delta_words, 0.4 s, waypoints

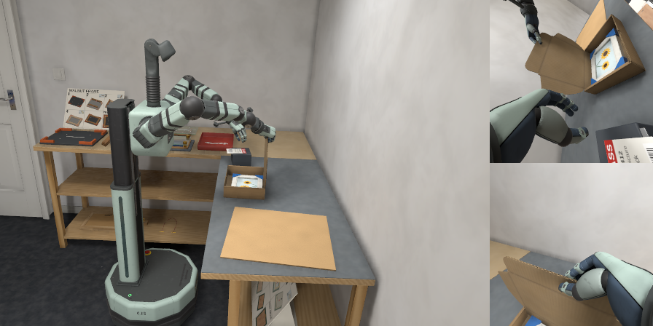R 138 540 1657, 3 71 71, 100 1 -5, 0, tips 13 31 105, 17 43 105, 3 43 106, -11 44 103. L 13 664 1962, 35 94 4, -59 18 79, 31, tips 13 -18 105, 20 -61 105, 6 -61 105, -9 -33 55. Base. Camera 831, 2 38 92, 100 -5 0

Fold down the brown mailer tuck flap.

R left 9 down 3 away 1 tipnear 1 tipright 18t504532483i499484490m501490493r501494497 L right 0 ccw 1 open 1t500500500i501499500m501500500r500500500 B500500500
